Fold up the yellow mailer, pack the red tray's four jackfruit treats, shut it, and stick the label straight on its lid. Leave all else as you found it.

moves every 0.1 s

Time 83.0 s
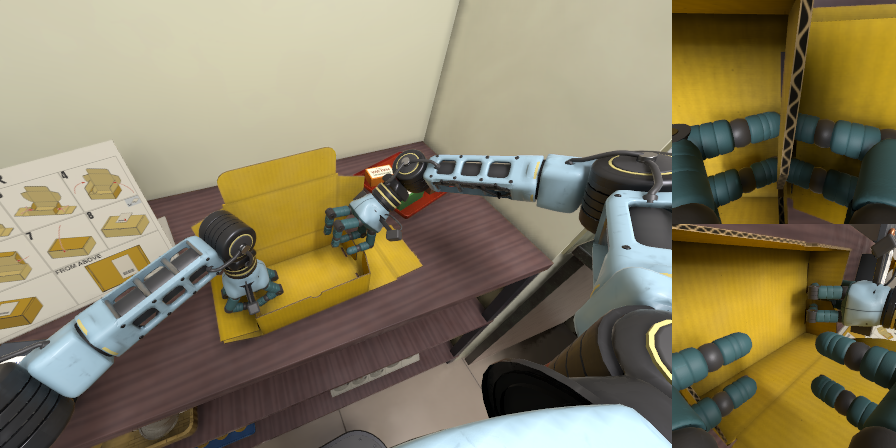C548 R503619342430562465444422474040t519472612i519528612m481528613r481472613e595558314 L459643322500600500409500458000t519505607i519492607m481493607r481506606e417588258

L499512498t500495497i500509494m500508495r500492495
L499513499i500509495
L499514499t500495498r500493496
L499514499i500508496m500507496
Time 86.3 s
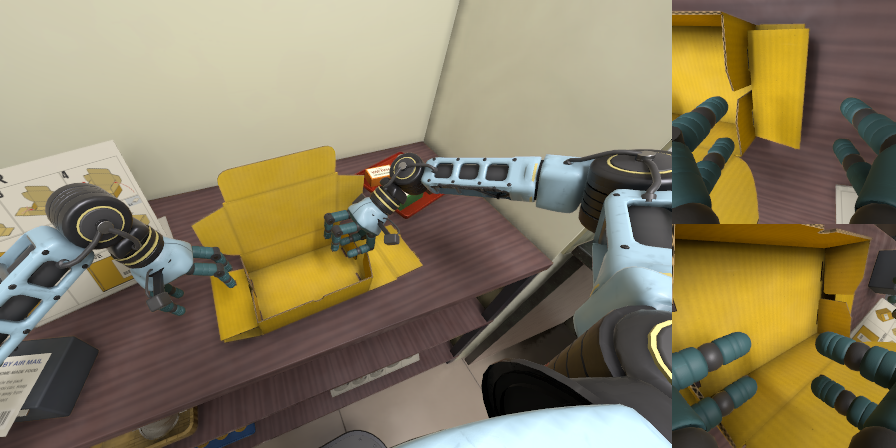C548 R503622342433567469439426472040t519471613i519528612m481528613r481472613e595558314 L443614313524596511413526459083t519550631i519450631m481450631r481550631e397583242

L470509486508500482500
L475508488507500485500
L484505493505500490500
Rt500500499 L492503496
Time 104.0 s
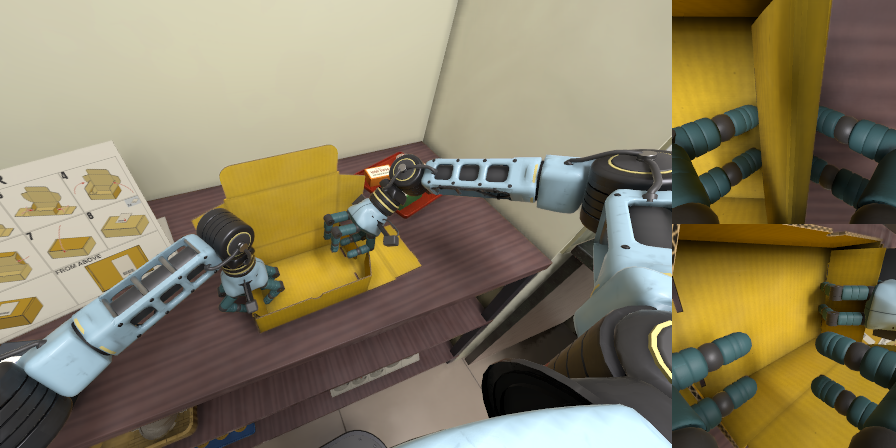C547 R503623343433568470438427471040t519472613i519528612m481528613r481472612e594558314 L459641322500600500409500459029t519522615i519477617m481477617r481516612e416587259

Li500508492m500508492r500499496
Lt500500499i500507495m500507495r500500499
Lt500501500
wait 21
L499498500i500507496
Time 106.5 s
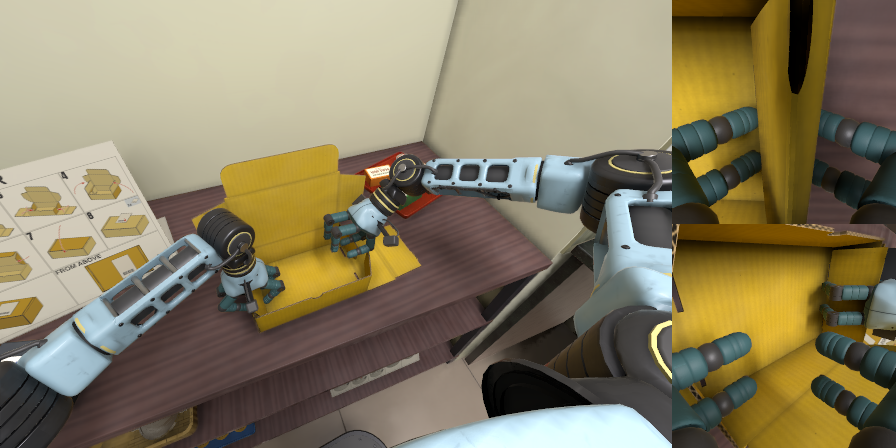C547 R503623343433568471438427472040t519472613i519528612m481528613r481472612e594558314 L459641322499600500409499459028t519521611i519477614m481477614r481516609e416587259

Rr500489504 L502496501t500502500i500504496m500504496r500503500
L502491501t500505501i500499498m500499498r500508502
L501489500t500493498i500493500m500493500r500499499
L500491500t500492498r500499499
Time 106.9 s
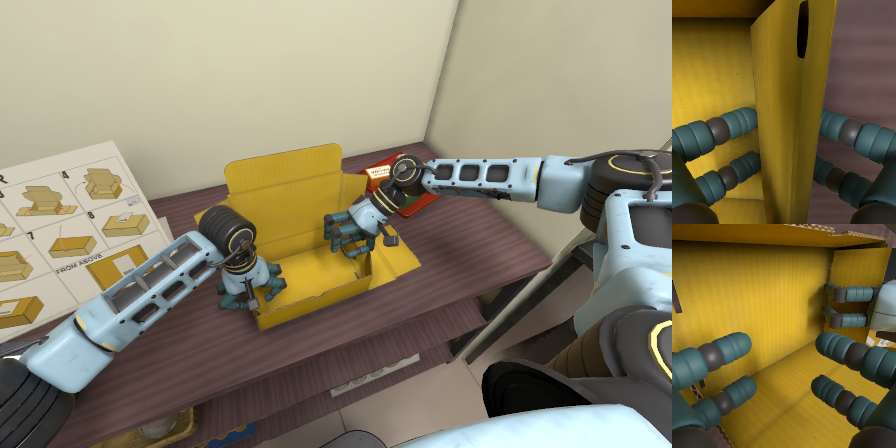C547 R503623343433568471438427472040t519472613i519528612m481528613r481472612e595558314 L460639323499600500409499459032t519523611i519475613m481475613r481520610e417586260

L499495500t500500498r500498499
L499499500t500499499i500499500m500499500r500499500
Rr500490504 L499501500t500496497i500506497m500507497r500494497
L498502500t500490495i500513494m500513494r500490493
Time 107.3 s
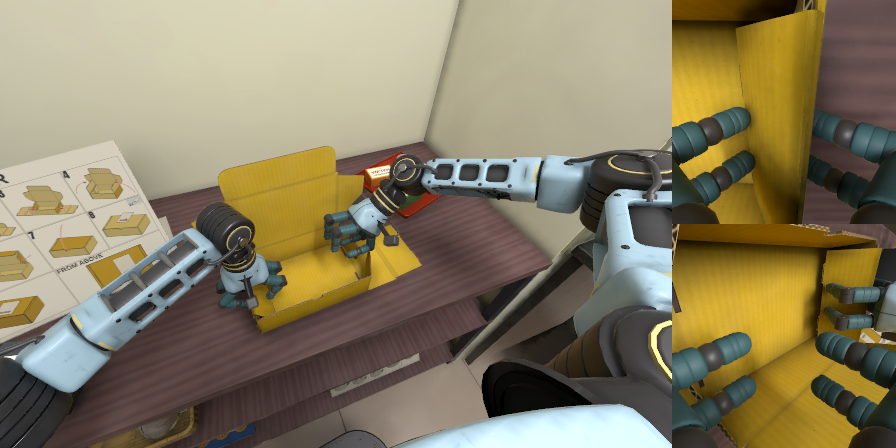C547 R503623343433568470438427471040t519472613i519528612m481528613r481471613e595558315 L460638323500600500409500459030t519518609i519471613m481472613r481518609e417586260

L497503500t500490494i500517492m500517492r500487491
L498503500i500513494m500512494
L499503500t500491497i500511493m500511493r500488495
L499503500i500509493m500509493r500490497
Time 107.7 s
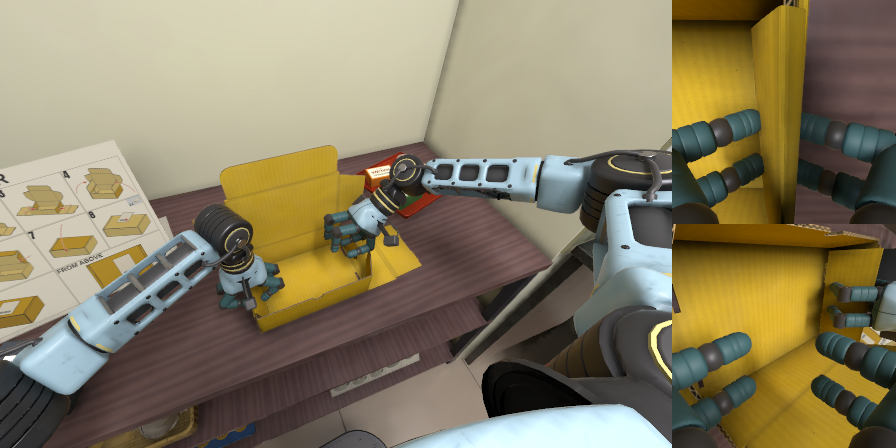C547 R503623343433568470438427471040t519472613i519528612m481528613r481471613e595558315 L459639322500600500409500459016t519512606i519479610m481479610r481512605e416586259

L499503500
L500503501t500495498m500510493
Rr500491503 L500503501i500511493
hold
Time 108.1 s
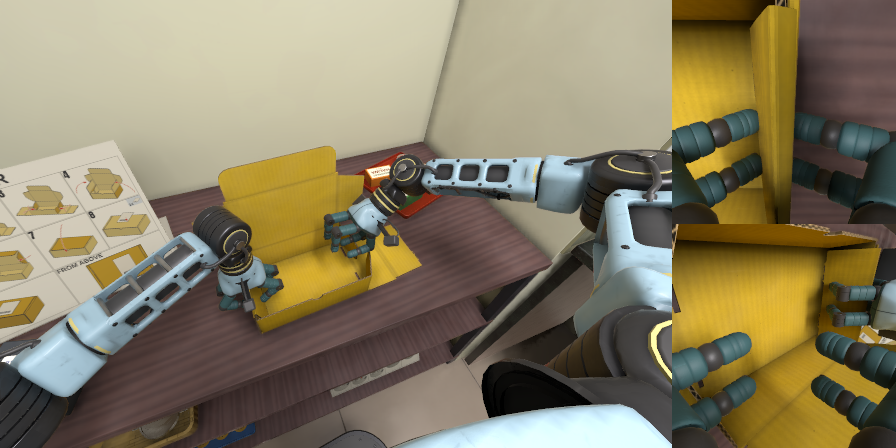C547 R503623343433568470438427471040t519472613i519528612m481528613r481471613e595558315 L458640322500600500409500459014t519509606i519479610m481479610r481509606e416587259

L501503501
L501504501
L501504501
L501505501
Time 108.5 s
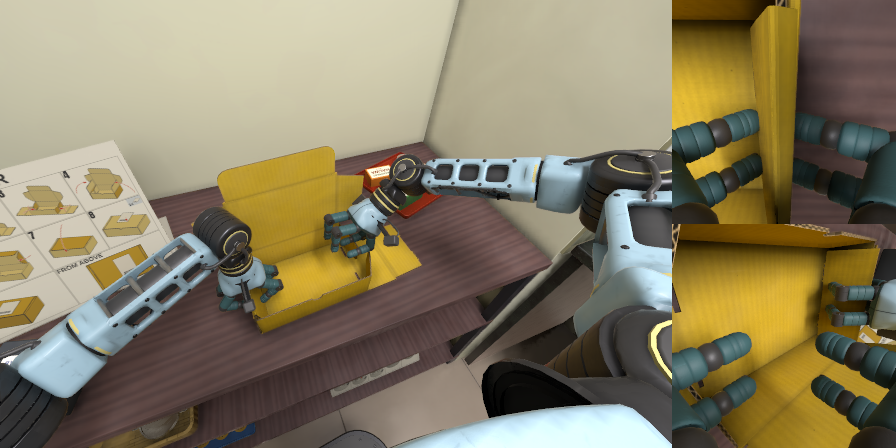C547 R503623343433568470438427471040t519472613i519528612m481528613r481471613e595558315 L458640322500600500409500459014t519509606i519479610m481479610r481509605e416587259

L501505501
Rr500492503 L501505501
Lt500496500i500510493m500510493r500494498
hold
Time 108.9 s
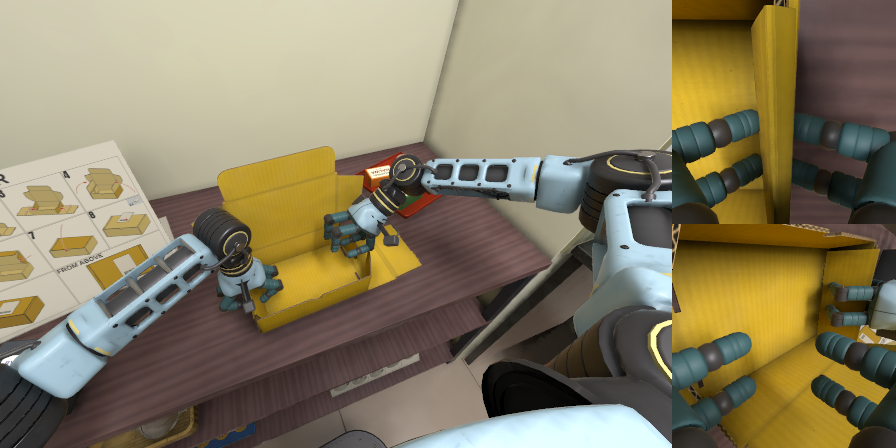C547 R503623343433568470439427471040t519472613i519528612m481528613r481471613e595558315 L458640322500600501409500459013t519508605i519479610m481479610r481508605e416587259

hold
L500502500t500495498i500512491m500513491r500492497
L500500500i500513491
L500499500
R499504500r500492503 L500499500m500514490
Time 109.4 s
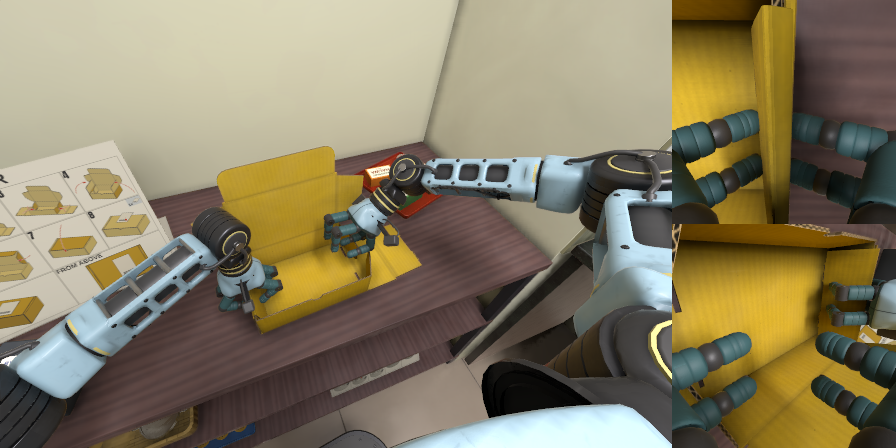C547 R503623343433568470438427471040t519472613i519528612m481528613r481472613e595558315 L458640322500600500409500459013t519508605i519479610m481479610r481508605e416587258

R498495499
R497486498497500503500 L500500500
R497484498
Rr500498499
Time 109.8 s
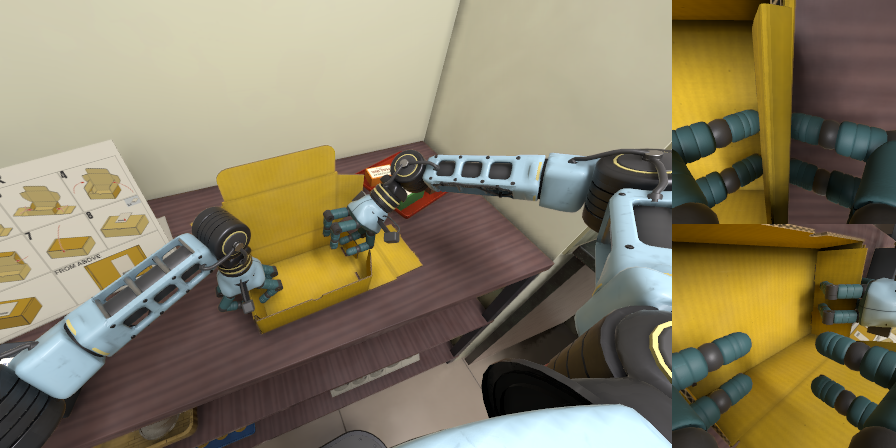C548 R502620342432566469440425473040t519472613i519528612m481528613r481468616e596557313 L458640321500600500409500459012t519508605i519479610m481479610r481507605e416587257

Rr500503498
Rr500504497
R499499499500500500500
hold
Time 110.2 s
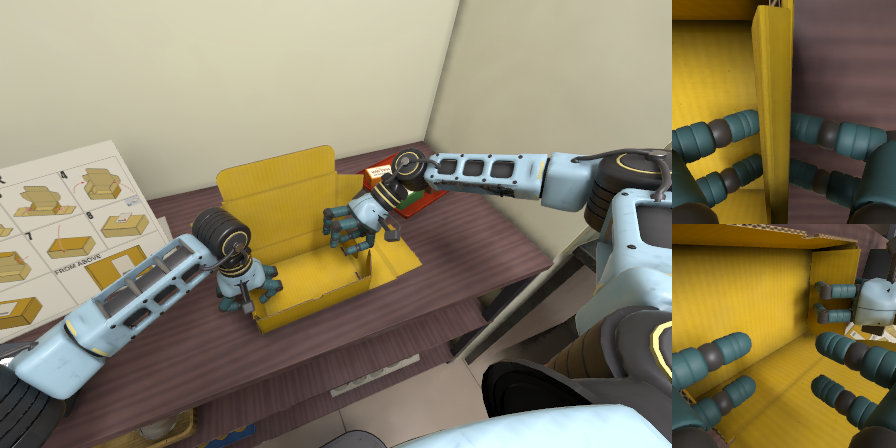C548 R502619341431566469440424473040t519472613i519528612m481528613r481471613e596557313 L458640321500600500409500459012t519507605i519479610m481479610r481507605e415587257

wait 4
R500499498 L499499498
hold
hold
hold
L499502498t500497499i500511492m500511491r500495499
L499504498t500499501i500507495m500508494r500498501
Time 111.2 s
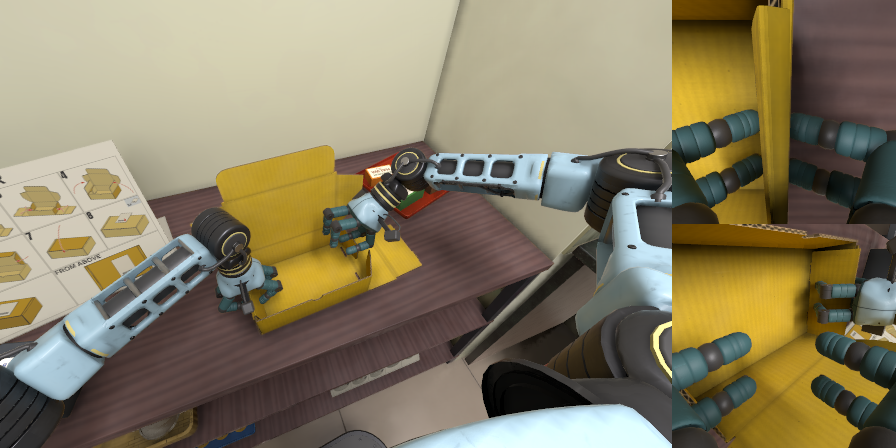C548 R502619341431566469440425473040t519472613i519528612m481528613r481471613e596557313 L458640320500600500409500459012t519507605i519479610m481479610r481507605e415587257

L499506498t500501501i500505496m500505495r500500502
L499507498t500501502i500503497m500503496r500502503
L499507498t500502503i500502498m500502498r500503504
Li500501499m500501499
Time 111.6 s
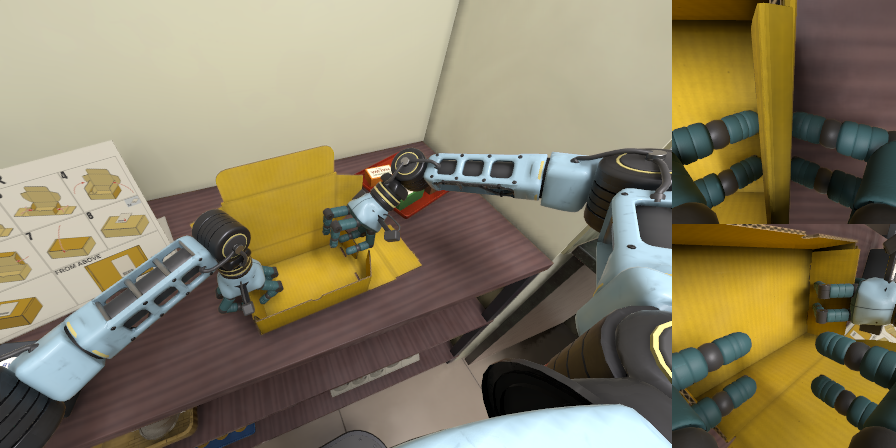C548 R502619341431566469440425473040t519472613i519528612m481528613r481471613e596557313 L458641321500600500409500459015t519509607i519479608m481479608r481510607e415587257

Li500500501r500502502
Lt500501501i500499502m500499501
Lt500501500i500498502
Lm500498502r500500499
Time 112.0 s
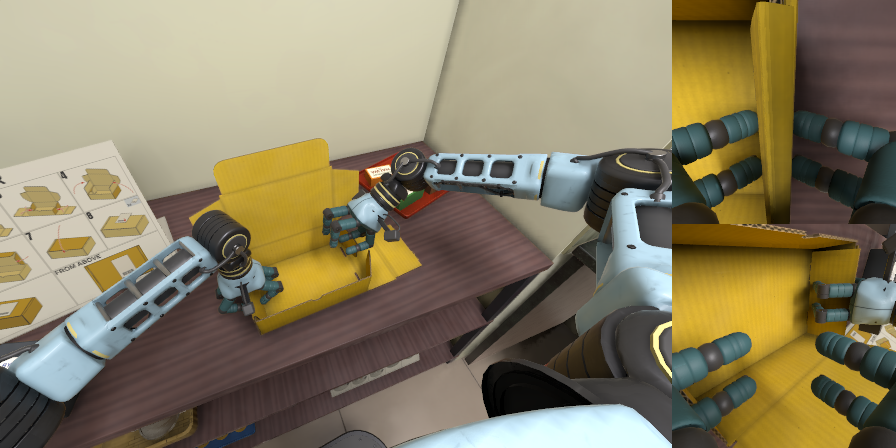C548 R502619341431566469440425473040t519472613i519528612m481528613r481471613e596557313 L458641321500600500409500459017t519510608i519478609m481478608r481511609e415587257

Li500498501
L498503498t500498499i500503499m500502500r500497497
Lt500495497i500509496m500509497r500493495
L498503498t500493494i500514492m500513493r500489491
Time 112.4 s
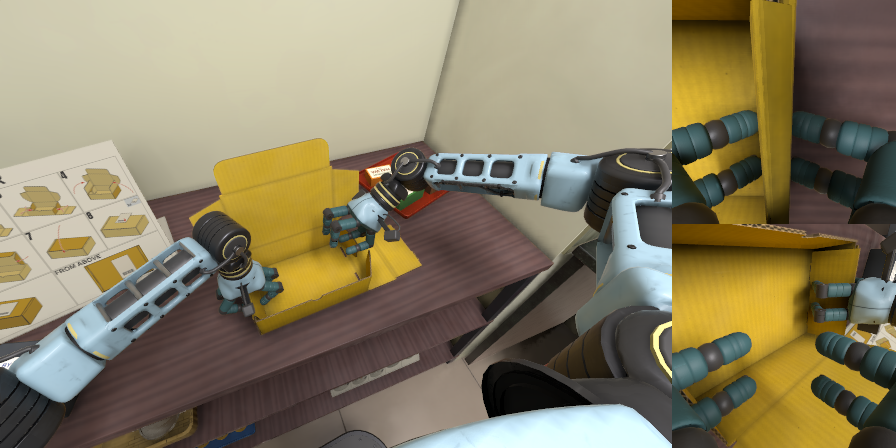C548 R502619341431566469440425473040t519472613i519528612m481528613r481471613e596557313 L458642321500600500409500459014t519508607i519479608m481479608r481509606e415587257

Lt500494495r500490493
Lt500493496i500511493m500511493r500490494
Lt500494498i500509494m500509494
Lr500492496
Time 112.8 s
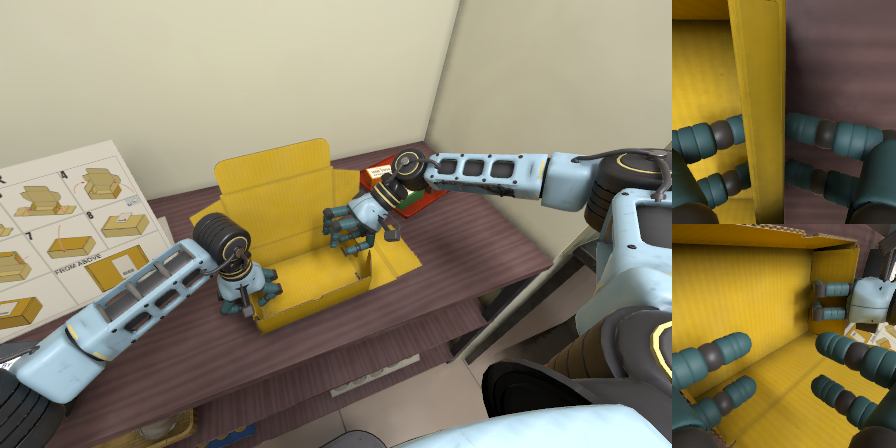C548 R502619341431566469440425473040t519472613i519528612m481528613r481471613e596557313 L458643320500600500409500459008t519505605i519482607m481482607r481506605e415588256

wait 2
L500501499i500508495m500508495r500493497
L500504499t500497498r500494497
L500507499t500497499i500507495m500507496
L500509499
L500511499i500507496r500495498
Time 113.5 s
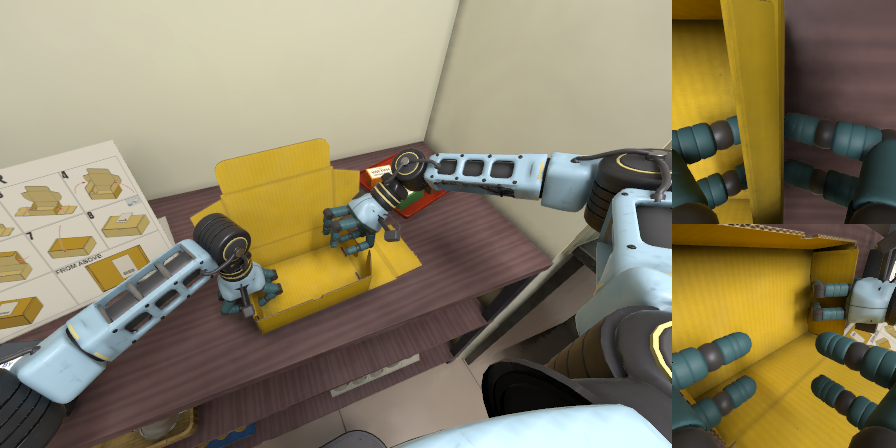C548 R502619342431566469440425473040t519472613i519528612m481528613r481471613e596557313 L458643321500600500409500459007t519505605i519482607m481482606r481505604e415588257

L500513499
L500513499
L500513499
L500514499
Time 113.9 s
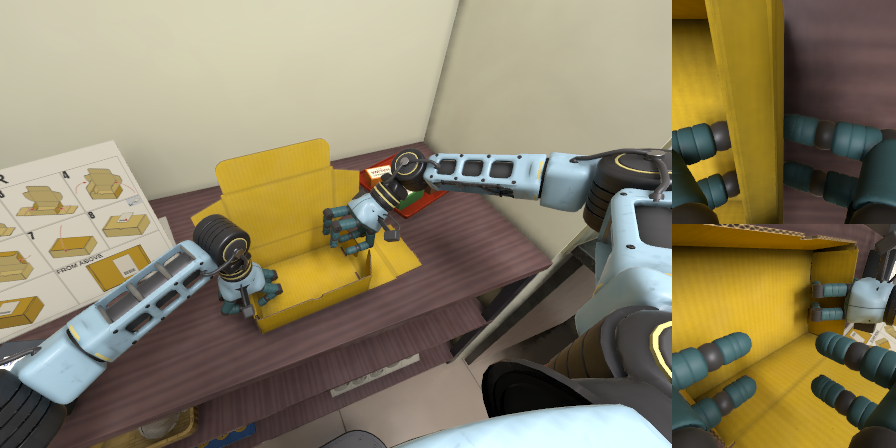C547 R502619342431566469440425473040t519472613i519528612m481528613r481471613e596557314 L458644321501600501409501459006t519505604i519482606m481483605r481505603e415588257

Li500505498m500505498
L501514499
L501514499
hold
L501514499
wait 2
L501515499t500499502i500504500m500504500r500497502
Lt500500502i500503500m500503500r500498502
Lt500500503i500502501m500502501r500499503
L501514499m500501501
Li500501501
L501515499r500499503
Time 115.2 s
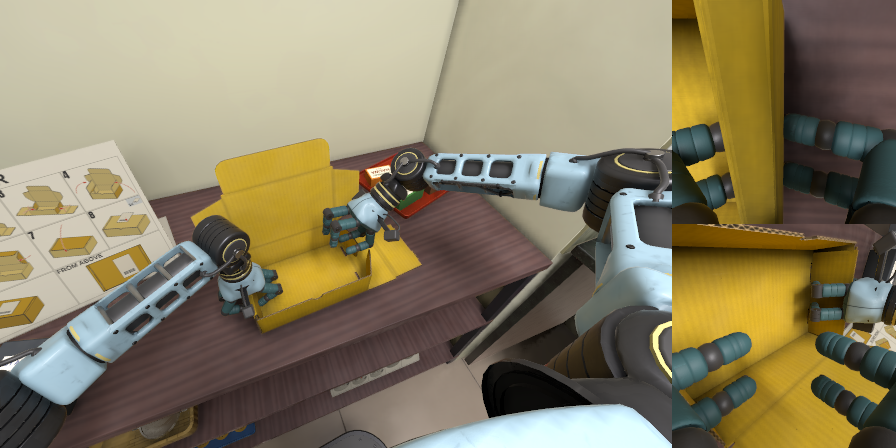C547 R502619342431566469440425473040t519472613i519528612m481528613r481471613e596557314 L458644322501600501409502459007t519505604i519482605m481482604r481505602e415588257

Lt500500502
hold
Lm500501502r500500505
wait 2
L500498500t499498500i500504499m500505499r500497503
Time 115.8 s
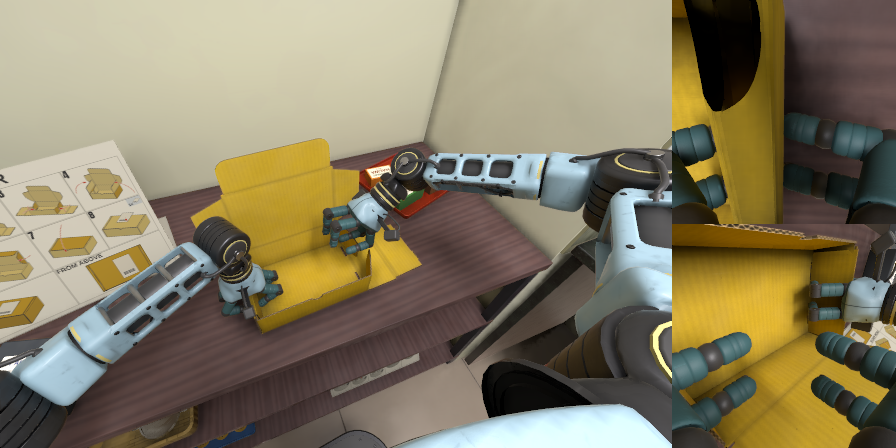C547 R502618342431566469440425473040t519472613i519528612m481528613r481471613e596557314 L458645322501600501409501458007t519505605i519482605m481482605r481505601e415589257

L500496499t499496498i500508497m500508496r500494500
R500500500 L501496499m500509496
L501498499499500501500t500495497i500509496m500509495r500493498
L501498498
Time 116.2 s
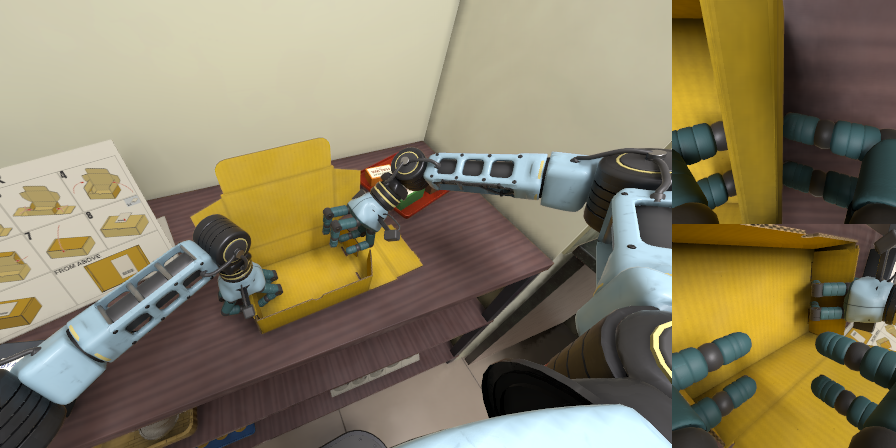C548 R502619341431566469440425473040t519472613i519528612m481528613r481471613e596557313 L458644320500600500409501458006t518505606i519482606m481482606r481504603e416588256

Li500508495
hold
Lr500494497
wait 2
L499502499
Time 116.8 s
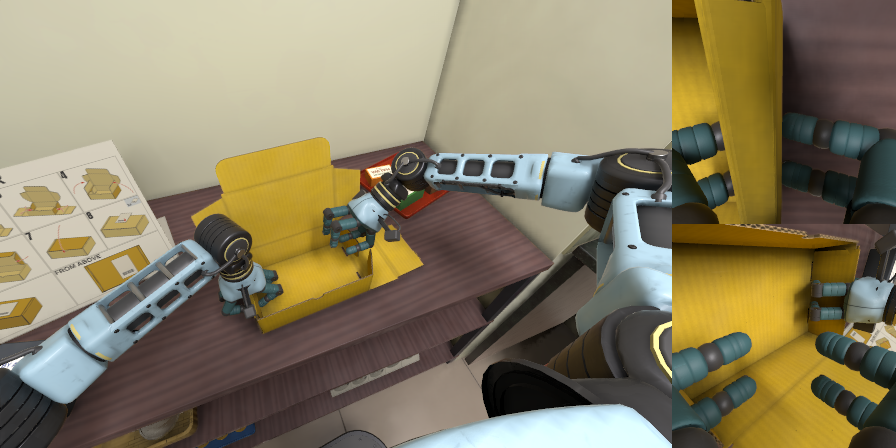C548 R502618341431566469440425473040t519472613i519528612m481528613r481471613e596557313 L458643320500600500409500458006t518504606i519483606m481482606r481504603e416588256

L499504499t500497498m500508495
L499507498
L499509498i500507496r500495498
L499511498
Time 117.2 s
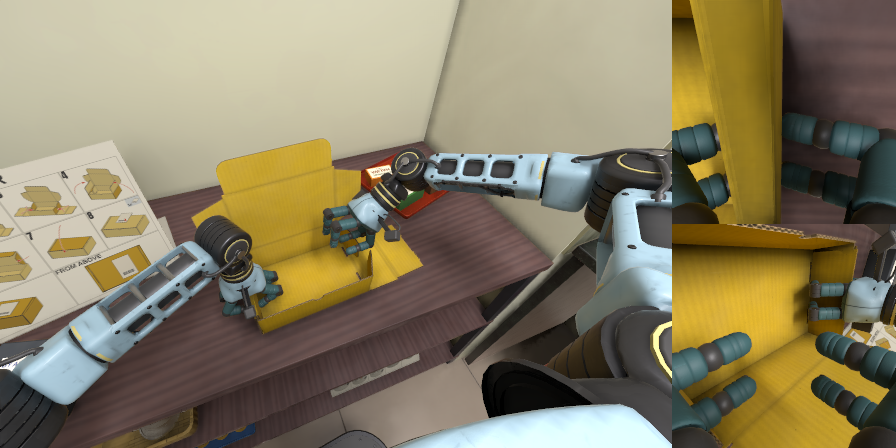C548 R502618341431566469440425473040t519472613i519528612m481528613r481471613e596557313 L458644321500600500409500458005t519504605i519483605m481483606r481503602e416588256

L500512499m500507496
L500513499t500498499i500506497m500506497r500496500
L500513499r500497501
L500514498i500505498
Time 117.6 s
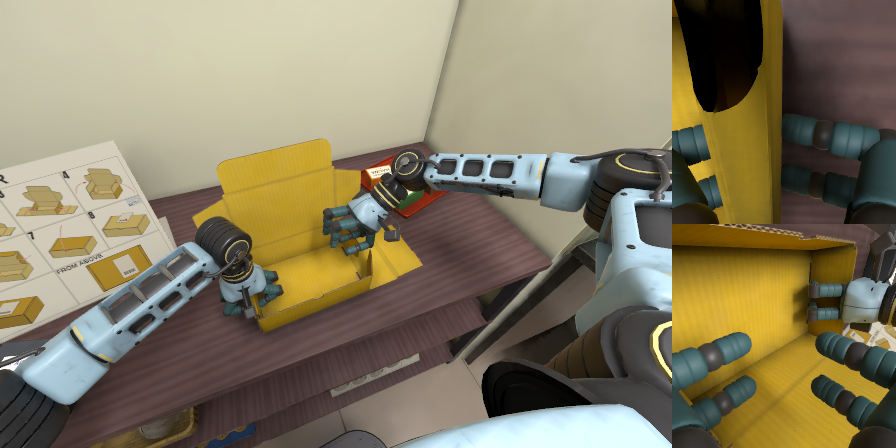C547 R502619342431566469440425473040t519472613i519528612m481528613r481471613e596557314 L458645322500600501409501458004t519504604i519484604m481484605r481503600e416589257

L499514498
L499514498
L499515498
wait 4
Lt500500501i500502501m500503500r500499504
Lt500501502i500500502m500501501r500500505
Lt500501503i500499503m500499502r500501506
